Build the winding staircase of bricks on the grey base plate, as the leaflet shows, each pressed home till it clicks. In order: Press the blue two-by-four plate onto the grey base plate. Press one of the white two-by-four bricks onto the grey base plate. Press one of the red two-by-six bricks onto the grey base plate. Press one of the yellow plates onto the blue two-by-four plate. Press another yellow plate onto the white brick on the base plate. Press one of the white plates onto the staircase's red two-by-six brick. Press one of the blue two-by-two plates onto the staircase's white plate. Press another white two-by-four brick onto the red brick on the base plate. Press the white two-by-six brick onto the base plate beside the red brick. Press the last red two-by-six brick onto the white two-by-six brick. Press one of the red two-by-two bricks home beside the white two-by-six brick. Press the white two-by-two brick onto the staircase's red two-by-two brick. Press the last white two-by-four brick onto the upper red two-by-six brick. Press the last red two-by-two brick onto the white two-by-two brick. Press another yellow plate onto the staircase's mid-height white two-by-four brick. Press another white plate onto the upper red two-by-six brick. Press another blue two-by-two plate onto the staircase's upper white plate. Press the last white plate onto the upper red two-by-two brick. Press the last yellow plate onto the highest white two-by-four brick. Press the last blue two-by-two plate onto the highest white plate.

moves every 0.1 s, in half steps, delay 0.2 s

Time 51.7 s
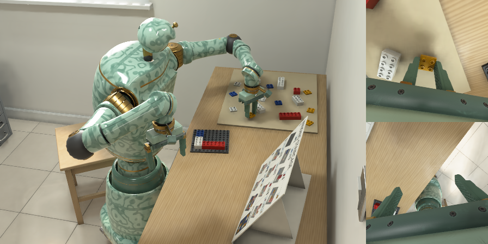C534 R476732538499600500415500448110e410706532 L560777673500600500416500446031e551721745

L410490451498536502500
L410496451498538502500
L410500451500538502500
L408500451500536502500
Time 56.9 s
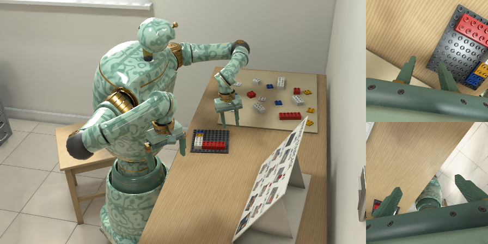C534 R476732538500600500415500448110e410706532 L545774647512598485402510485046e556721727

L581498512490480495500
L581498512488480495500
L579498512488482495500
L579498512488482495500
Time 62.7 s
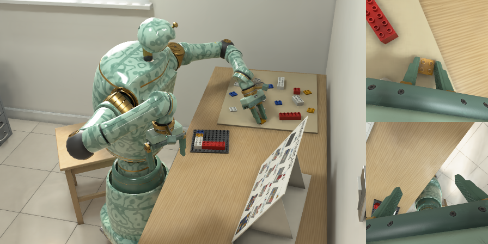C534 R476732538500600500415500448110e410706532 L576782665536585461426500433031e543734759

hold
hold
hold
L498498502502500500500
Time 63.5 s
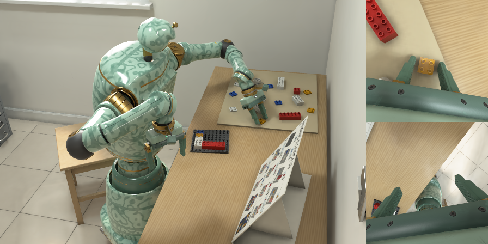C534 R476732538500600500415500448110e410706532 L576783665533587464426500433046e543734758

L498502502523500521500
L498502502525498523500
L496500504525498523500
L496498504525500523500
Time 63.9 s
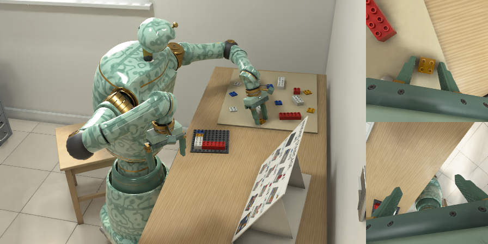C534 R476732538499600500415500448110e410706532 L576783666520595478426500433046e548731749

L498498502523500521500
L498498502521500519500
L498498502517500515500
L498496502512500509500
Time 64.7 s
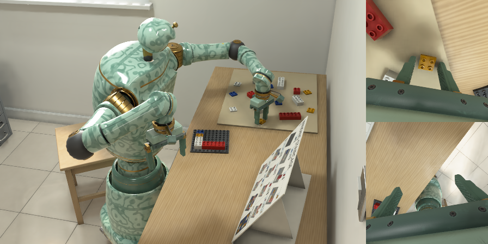C534 R476732538499600500415500448110e410706532 L575783666500600500426500433046e554726737

L500498500500500500474
hold
hold
hold
L496492500
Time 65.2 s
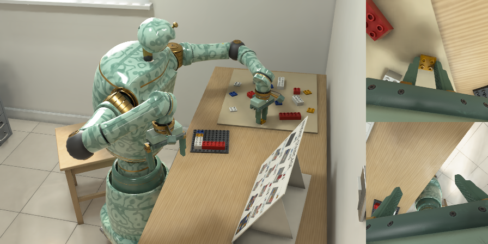C534 R476732538499600500415500448110e410706532 L575783666500600500426500433031e554726736

L494478498
L477466487498496500500
L447460471500492500500
L422466458500484500500
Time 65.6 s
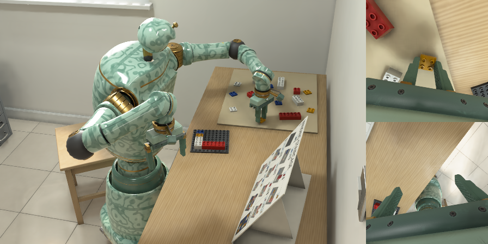C534 R476732538499600500415500448110e410706532 L573779665500600500427500432031e554724736

L410478451500476500500
L407490447500470500500
L407496447500468502500
L407498447500468502500
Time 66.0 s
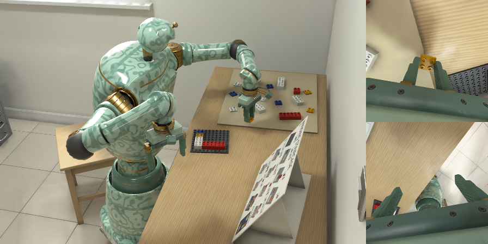C534 R476732538499600500415500448110e410706532 L555774655501600500439500421031e555724729

L405500447500470500500
L405500447500470500500
L407500447498468502500
L407500447498468502500
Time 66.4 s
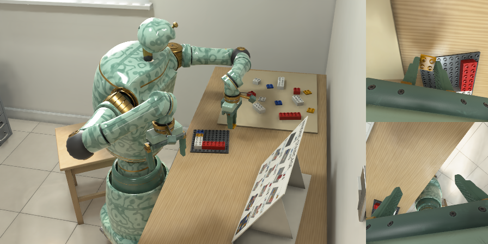C534 R476732538499600500415499448110e410706532 L535774644500600500458500409031e556728714

L405500447500468500500
L407502447500472500500
L408504449500476502500
L424506458498482502500
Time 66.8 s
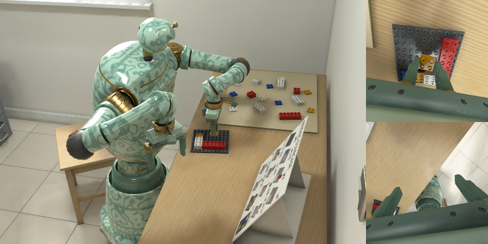C534 R476732538499600500415500448110e410706532 L512774631500600500482500402031e552732694

L447510471e480504453
L473508485e491494478
L490502495
L498500500
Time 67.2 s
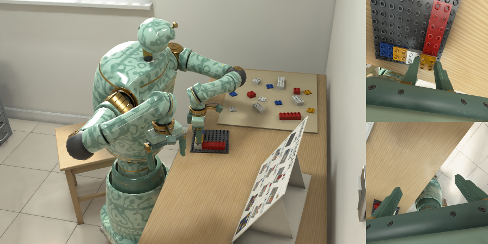C534 R476732538499600500415500448110e410706532 L502776626499600500488499401031e548733683

L500500502500500500500
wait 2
L498502502
L498504502500498498500
L500506500
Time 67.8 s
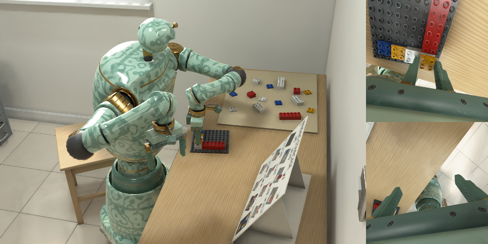C534 R476732538500600500415500448110e410706532 L502776626499600499488499401031e547733683

L500506500
L500506502
L500506502
L500510500
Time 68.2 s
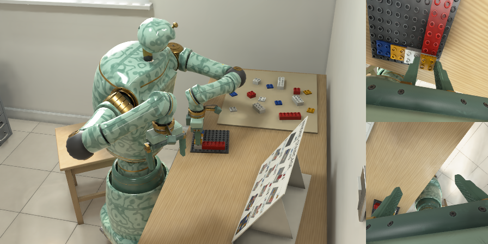C534 R476732538500600500415500448110e410706532 L502777626500600500489500401031e547734683

L500514500
L500516500
L500514500
hold
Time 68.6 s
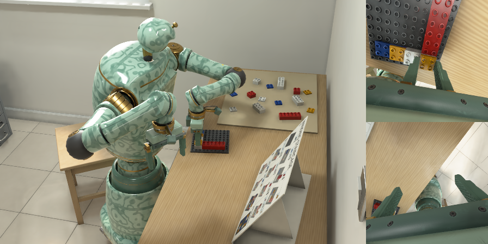C534 R476732538500600500415500448110e410706532 L502778626500600500489500401031e547735683

hold
L500506500
L500500500498500500510
L500498500498500500509
hold
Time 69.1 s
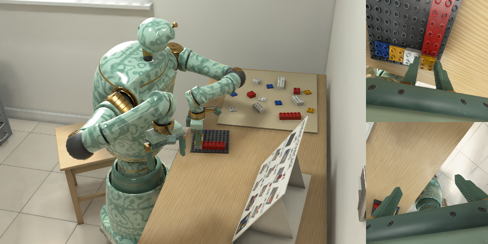C534 R476732538499600500415500448110e410706532 L502778626500600500489500401034e547735683

hold
hold
L500488502
L504476506
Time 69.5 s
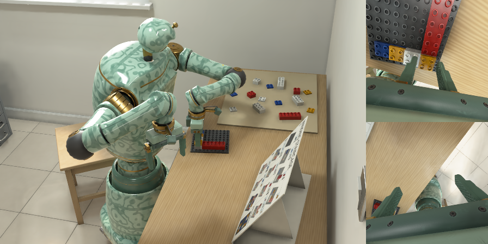C534 R476732538500600500415500448110e410706532 L502778626500600499489499401040e547735684

L519476523
L538484546500498500506
L555490567500494500500
L566494579502490500500
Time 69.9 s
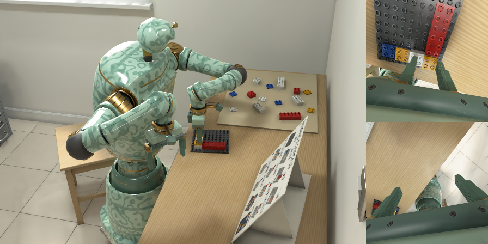C534 R476732537500600500415500448110e410706532 L506774631500600499489499401046e550732689

L568498588502488500500
L564498589502488500500
L561498591502488500500
L559500591502488500500e496500618
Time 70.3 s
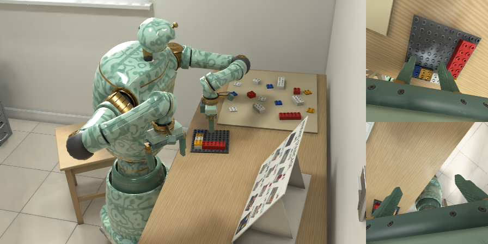C534 R476732538500600500415500448110e410706532 L521774648500600499498499400046e555731713

L557500595502488500500
L555500597502488500500
L553500597502488500500
L551500599502488498500
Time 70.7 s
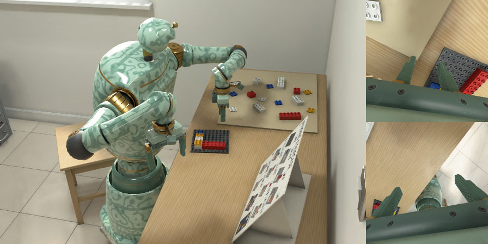C534 R476732538500600500415500448110e410706532 L534774668500600499506499400046e553730738

L547502599502490498500
L541504592502492500500
L531508570
L518510543
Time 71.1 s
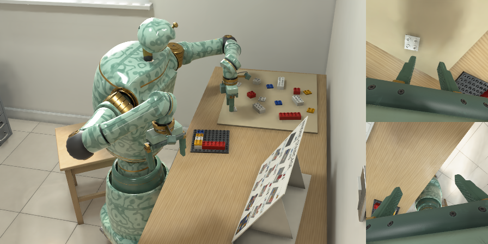C534 R476732538500600500415500448110e410706532 L545774690500600500514500401046e542727761

L507506520
hold
hold
hold
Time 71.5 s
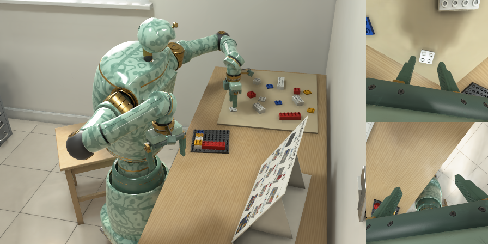C534 R476732538500600500415500448110e410706532 L547776694500600500514500401046e538726767

L500506502
L500514502
L500526502
L500534502
L500528500
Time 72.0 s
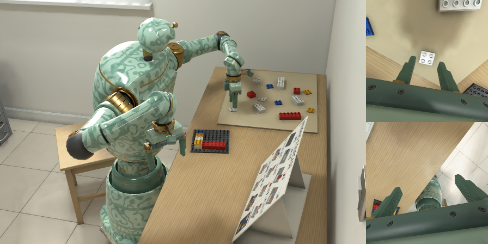C534 R476732538500600500415500448110e410706532 L547778694500600500514500401046e538727767

L498518500
L498508500
hold
hold
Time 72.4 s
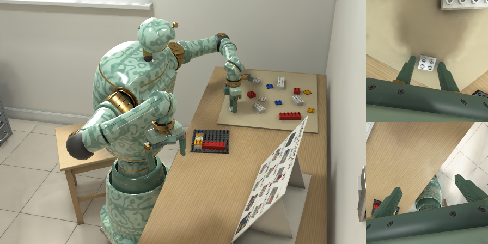C534 R476732538500600500415500448110e410706532 L547783694500600500514500401046e538729767

L500500500500500500474
hold
hold
hold
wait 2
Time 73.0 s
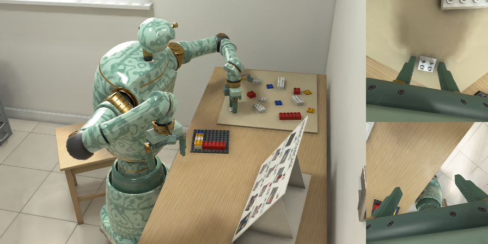C534 R476732538499600500415500448110e410706532 L547783694500600500514500401045e538729767

hold
hold
L500496500
L498484498
L496472492
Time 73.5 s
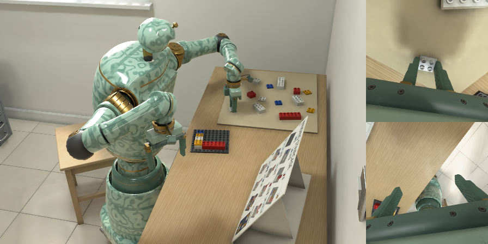C534 R476732538499600500415500448110e410706532 L547783694500600500514500401031e538729767

L488460465500502500500
L479456437500504500500
L472466416500506500500
L467480408498510500500
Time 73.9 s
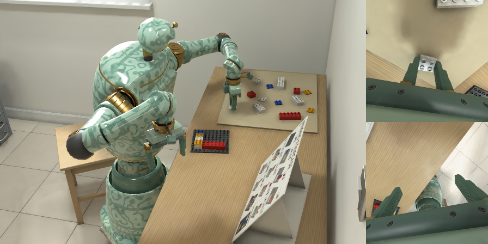C534 R476732538499600500415500448110e410706532 L544776687500600500513500401031e543728760

L463492406498512500500
L461496406498512500500
L457498406498512500500
L455498406498512500500
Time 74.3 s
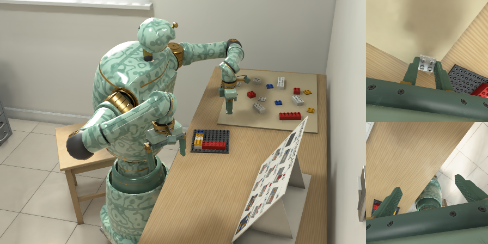C534 R476732538499600500415499448110e410706532 L538773670500600500506500400031e553729738

L451500407498512500500
L449500409498512502500
L446500411498512502500
L444502413498510500500
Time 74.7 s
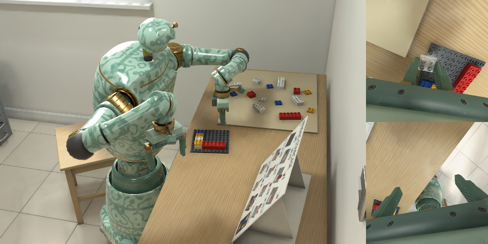C534 R476732538499600500415499448110e410706532 L527773650500600500497500400031e556730714

L444504417498510500500
L446506423498508500500
L459508444
L476508467
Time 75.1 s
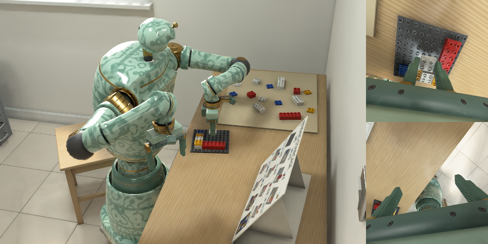C534 R476732538499600500415499448110e410706532 L514774630500600500489500401031e552730692

L489506485
L496502496
hold
hold
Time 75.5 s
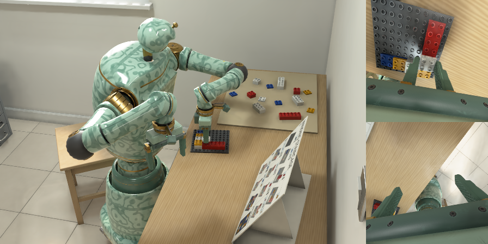C534 R476732538499600500415500448110e410706532 L510775625500600499489499401031e549731687

L500504500
L498510500
L498514500
L498514500
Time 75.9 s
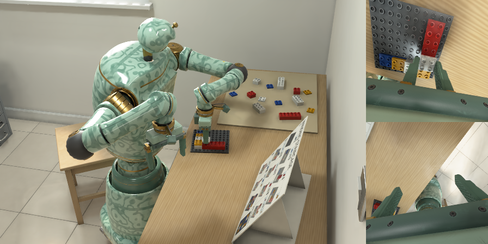C534 R476732538500600500415500448110e410706532 L510776625500600499489499401031e549732687

L500510500498498500500
L500508500
L500510500500500500500
L498516500
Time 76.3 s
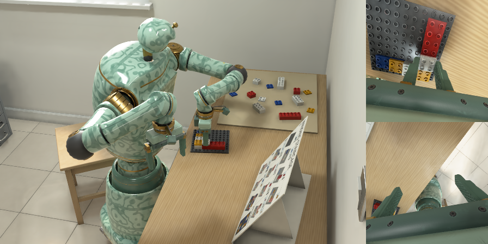C534 R476731538500600500415500448110e410706532 L510778625500600499490498401031e549733687

L498520500
L500516500
L500514500
hold
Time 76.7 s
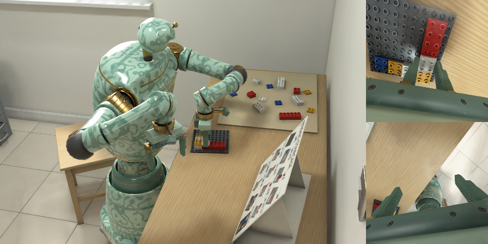C534 R476731538500600500415500448110e410706532 L510779625500600499489499401031e549734687

hold
L500506500
L500500502500500500510
L500498502500500500509
hold
L498498500
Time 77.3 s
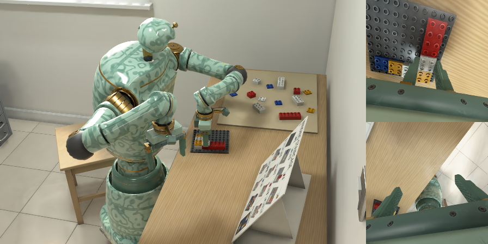C534 R476732537499600500415500448110e410706532 L510779625500600499489499401042e549734687

L498496500
L500486500
L502474504
L515474519
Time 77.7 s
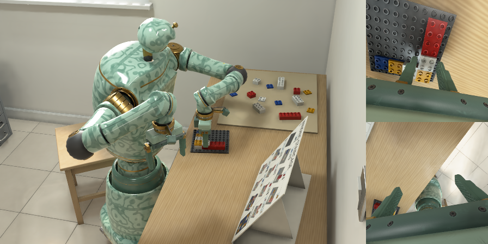C534 R476732538500600500415500448110e410706532 L510778625500600499489499401040e549733687

L530480538500498500506
L549488561500492500500
L560494579502488500500
L564498589502486500500e519504607
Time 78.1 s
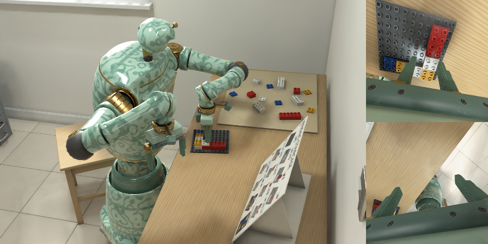C534 R476732537500600500415500448110e410706532 L517774632500600498492498400046e553730696

L561498591502484500500
L557498595502482500500
L553500597500482500500
L551500599500482500500
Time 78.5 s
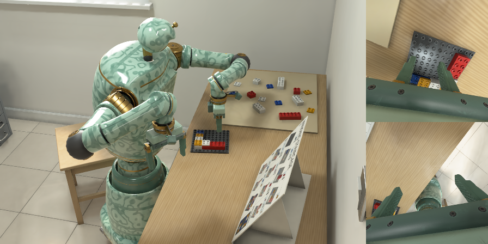C534 R476732538500600500415500448110e410706532 L530773651500600499503499400046e555730720

L547500601502482500500
L541498602502482500500
L537500604502482500500
L533500606502482500500
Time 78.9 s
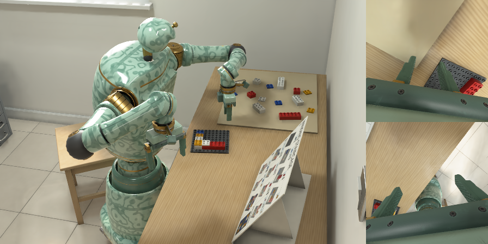C534 R476732538500600500415500448110e410706532 L539774670500600499515499401046e550729745

L529500608502482500500
L525500607502482500500
L521498607502484500500
L514500609502484500500
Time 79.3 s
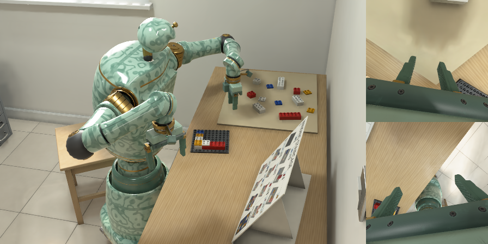C534 R476732538500600500415500448110e410706532 L547774692500600499528499404046e537726768

L510500611502482500500
L507502606502486498500
L505504598502490498500
L500508574
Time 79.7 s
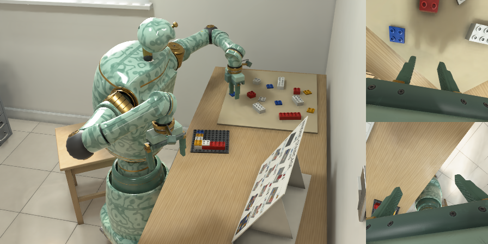C534 R476732538500600500415500448110e410706532 L550774718500600500540500408046e518720784

L500508548
L499506522
hold
hold
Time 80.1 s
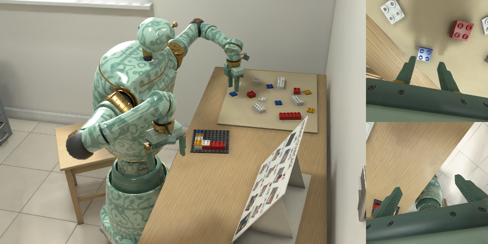C534 R476732538500600500415500448110e410706532 L551776730500600500542500409046e508716789

hold
L500506502
L502514502
L502526502
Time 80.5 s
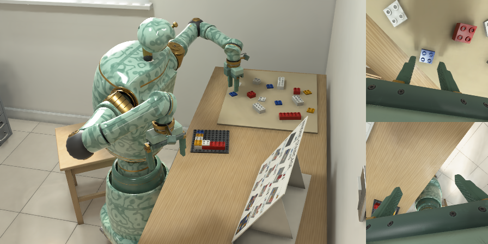C534 R476732538500600500415500448110e410706532 L551777730500600500542500409046e508716789

L500534502
L500530500
L500520500
hold
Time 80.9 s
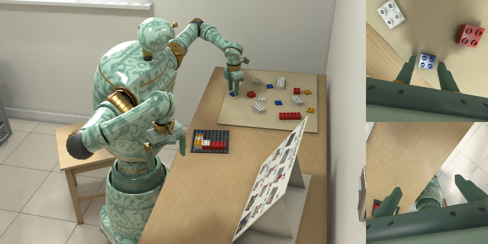C534 R476732538500600500415500448110e410706532 L551782730500600501542500409046e509717789

hold
hold
L500500500500500500474
hold
hold
